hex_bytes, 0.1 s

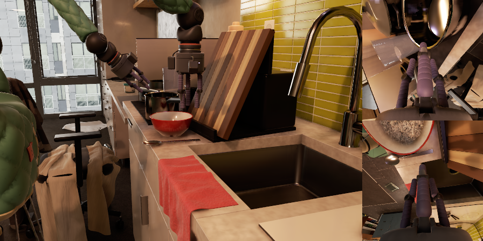R 23 167 885, -1 100 0, 80 1 60, 34. L -147 159 1222, 66 68 33, -30 63 -71, 40. Camera 1205, 0 24 97, 100 0 0

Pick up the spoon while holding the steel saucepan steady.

8068108A67EC7F376FAA18008008008008008009A6
